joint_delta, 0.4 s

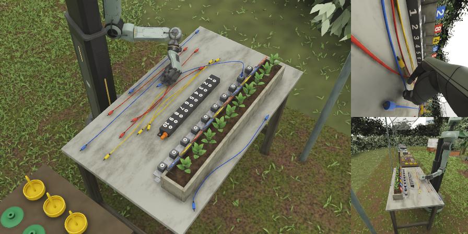R joints 39 -11 104 -58 -95 28, 155 -314 819, -75 -1 -67, 2 -100 0, 10, tips 19 37 149, 21 79 150, 8 53 90, -14 49 80. Torso joints 702. Base. Camera -613 -1542 2270, 36 52 -77, 83 -56 0

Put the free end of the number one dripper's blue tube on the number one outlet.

R492502494439469457498t500500500i500496500m500500500r500500500 B500500500
